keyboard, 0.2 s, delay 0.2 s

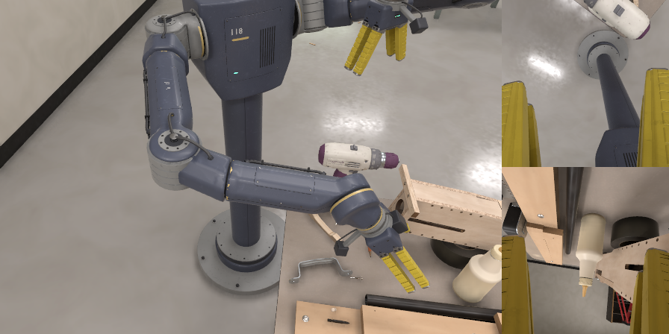R 341 688 412, 67 74 -9, 6 6 100, 110. L 299 434 795, 0 100 0, -86 0 -52, 110. Camera 852, -1 70 71, 100 1 0

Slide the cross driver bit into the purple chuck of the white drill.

R> a17 f6 s11 i1 e1 j7
